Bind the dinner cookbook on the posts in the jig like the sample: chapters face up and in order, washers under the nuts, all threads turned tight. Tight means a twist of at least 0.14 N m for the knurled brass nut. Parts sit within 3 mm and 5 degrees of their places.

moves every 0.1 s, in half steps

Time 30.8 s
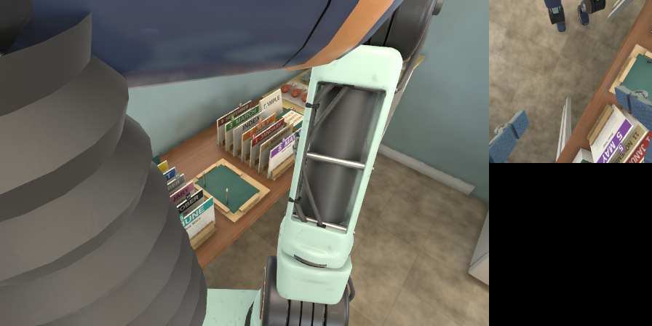C545 R560627387500600500400500504138e529514316

hold
hold
B500498502
B501496503
B502494505
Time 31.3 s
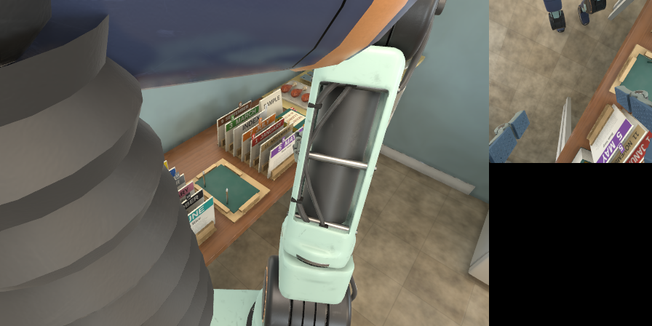C545 R560627387500600500400500503138e530514317

B502493506
B502491508
B502489510
B503487511
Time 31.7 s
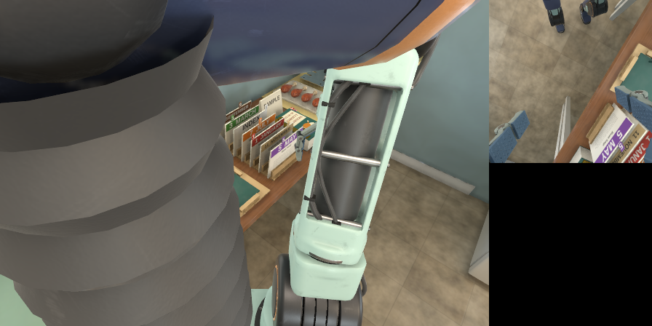C545 R562627389500600500400500500138e533514318

B504486512
B504484514
B504482516
B505480517
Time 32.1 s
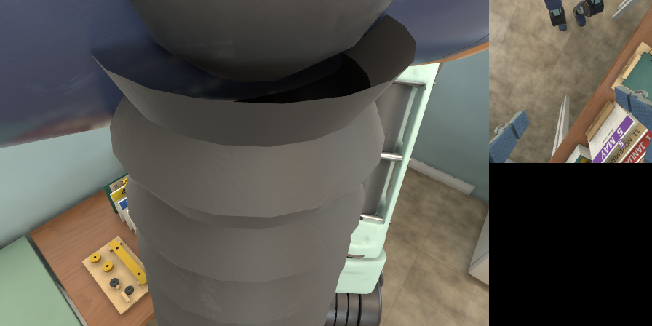C545 R564627392500600500400500496138e538514319

B506479518
B506478519
B506476521
B506474523
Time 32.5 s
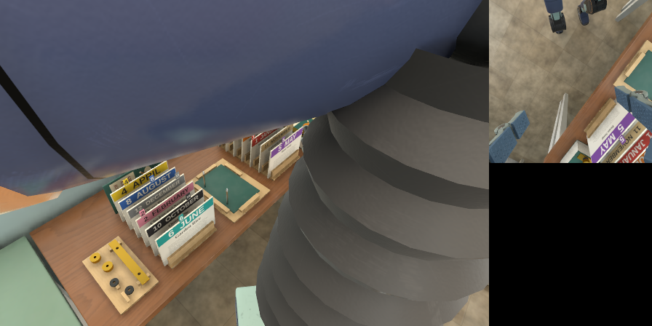C545 R567627397500600500401500490138e545514323

B507473524
B508471525
B508470526
B508469526
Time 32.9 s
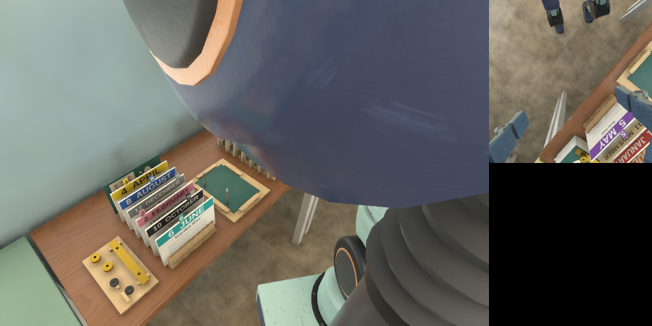C545 R571627403500600500402500482138e554514327

B508468528
B509467529
B509466530
B509465531
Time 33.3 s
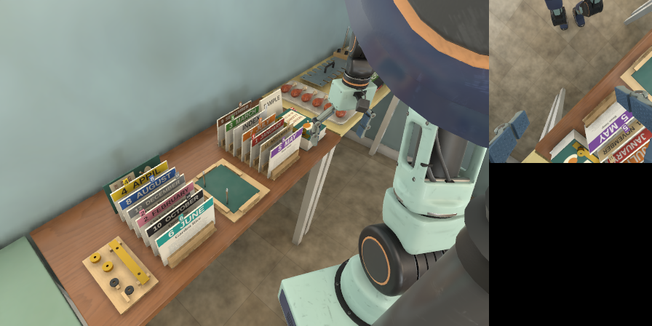C545 R574627410500600500403500474138e565514333

B509464532
B510464531
B510463532
B510461534
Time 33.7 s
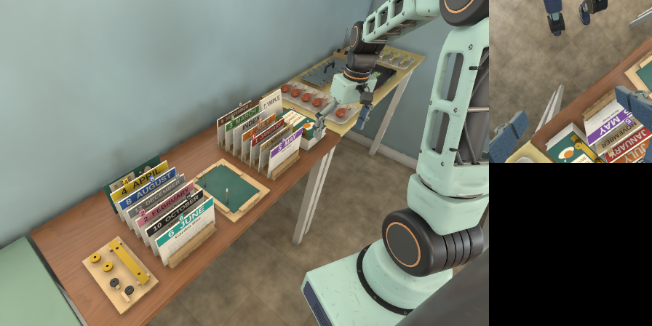C545 R578627419500600500407500465138e575514341

B510461534
B511460534
B511460535
B511460535
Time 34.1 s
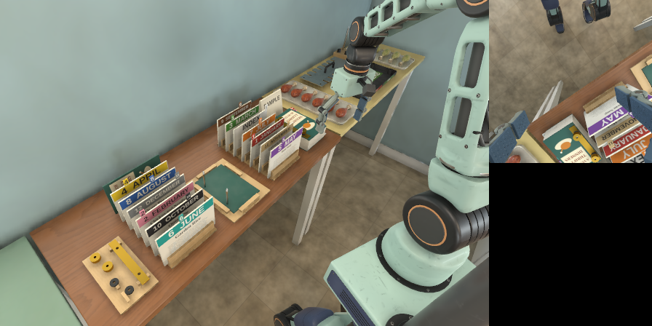C545 R580627428500600500411500455138e586514350

B511460535
B511460535
B511459536
B511459536
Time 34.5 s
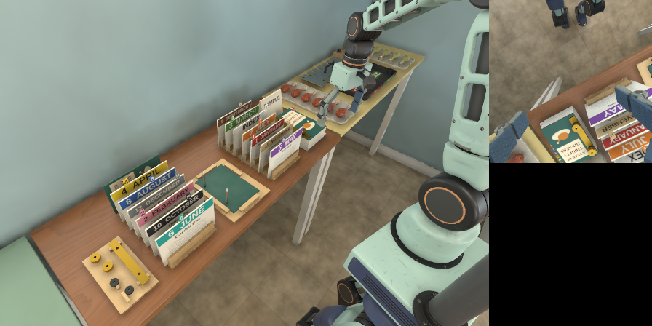C545 R581627438500600500416500446138e595514361

B511460535
B511460535
B510460535
B511459536
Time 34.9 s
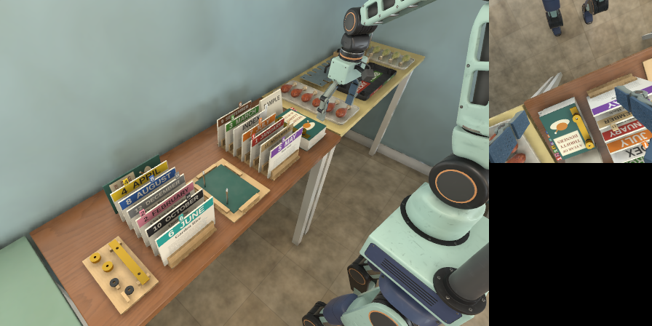C545 R582627447500600500422500437138e604514373

B511460535
B511460535
B510461534
B510462533
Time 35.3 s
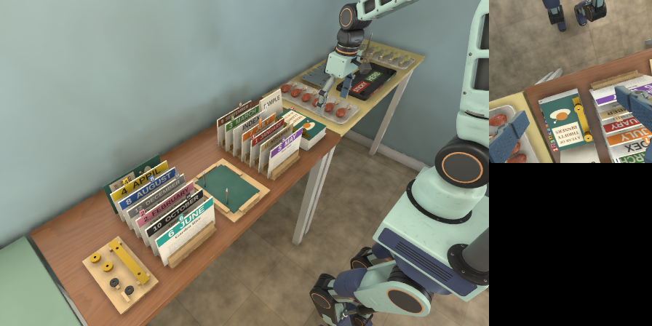C545 R581627457500600500429500429138e611514385

B510463532
B510463532
B510464532
B509465531
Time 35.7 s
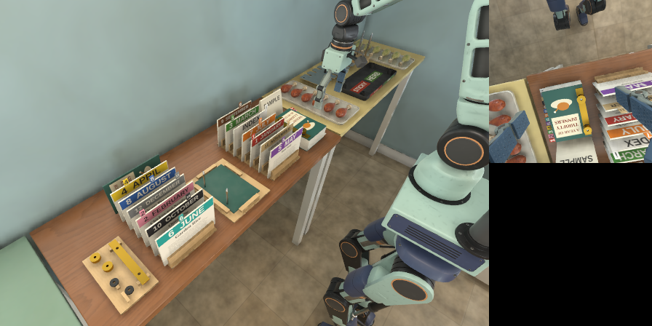C545 R580627466500600500437500423138e616514397

B509466529
B509466529
B508468528
B508470527
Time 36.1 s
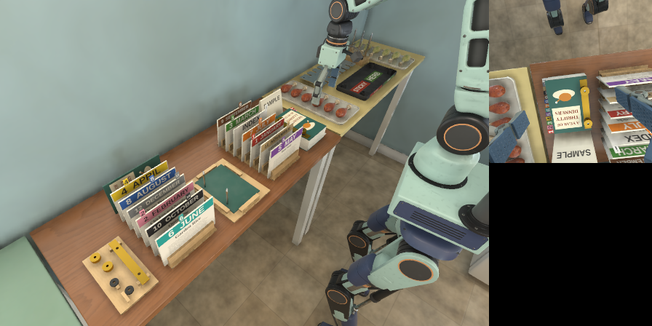C545 R578627474500600500443500418138e620514409

B508471526
B507472524
B506473523
B506474522
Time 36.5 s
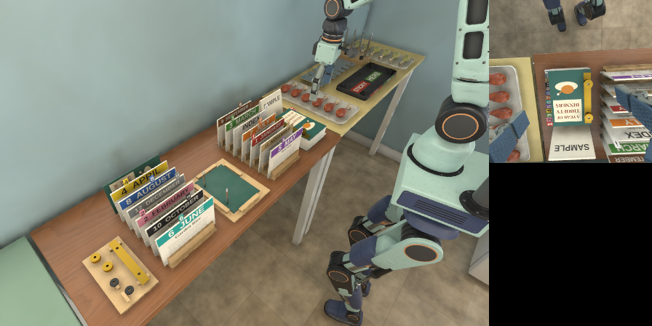C545 R576627480500600500450500414138e622514418

B506476521
B506477520
B506479518
B505481517
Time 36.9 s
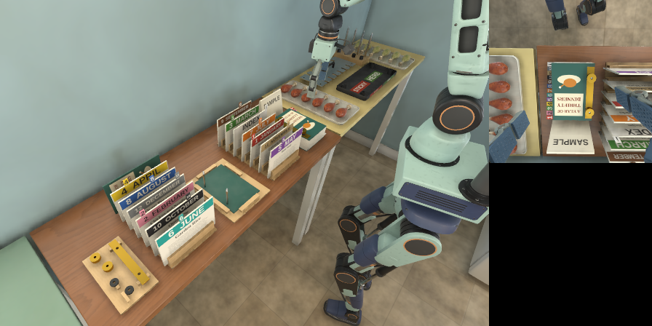C545 R573627485500600500455500411138e624514427

B504483515
B504484514
B504486512
B503487511
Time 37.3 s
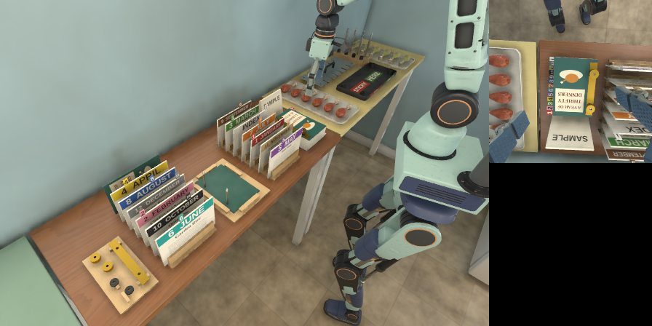C545 R572627488500600500458500409138e625514432

B502489509
B502491508
B502493506
B502495505
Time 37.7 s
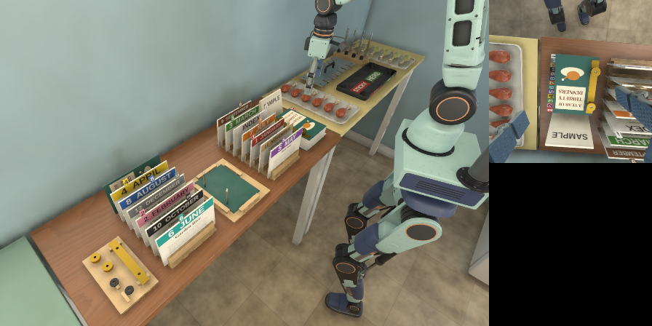C545 R571627490500600500460500408138e625514436

B501497503
hold
hold
hold
B504501504
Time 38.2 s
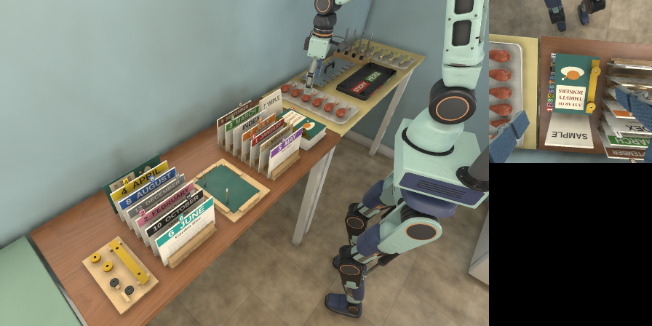C545 R570627490500600500461500408138e625514436

B512502510
B517503514
B513503510
hold
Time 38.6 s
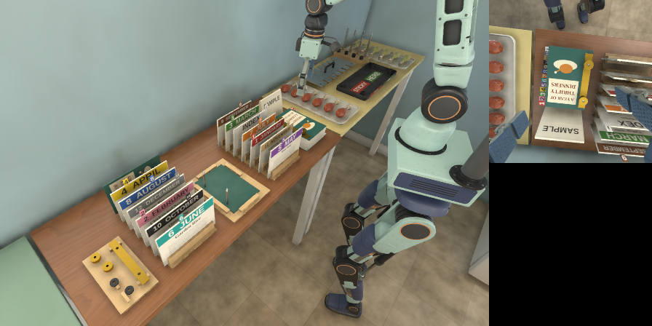C545 R562627489500600500464500407138e619514436

hold
hold
hold
hold
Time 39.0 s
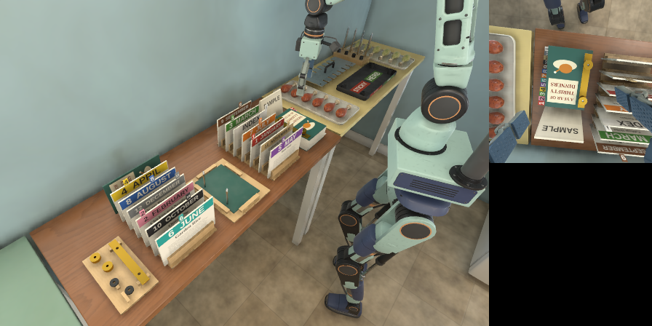C545 R563627489500600500464500407138e619514436

hold
R497502501496506500460
R493504501492514498460
R490504502488522496460
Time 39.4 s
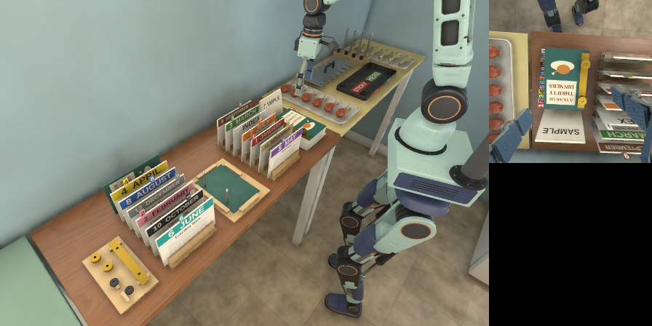C545 R562627489501600496457497410123e617515437

R488506501484528496460
R487506503481532497460
R486508502479532496460
R484508501482532495460
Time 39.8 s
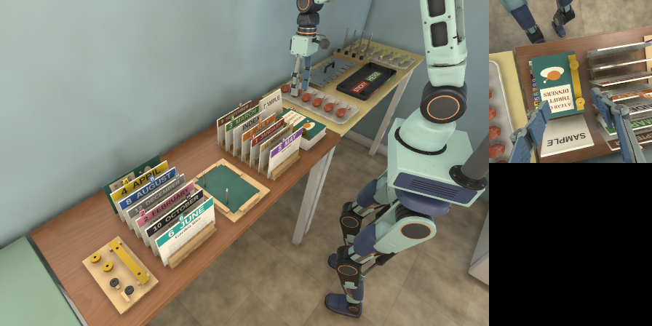C545 R559628489501598482437487423066e611519443

R483508502482532495460
R483508502481532497465
R482510504481532497500
R482510504482532495500
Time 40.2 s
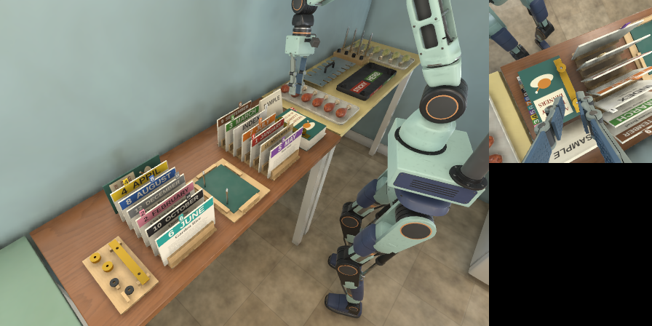C545 R555630489499595469420480443023e605523449

R481508502482532495500
R483508502483530498500
R483508502483532498500
R481508502481532497500
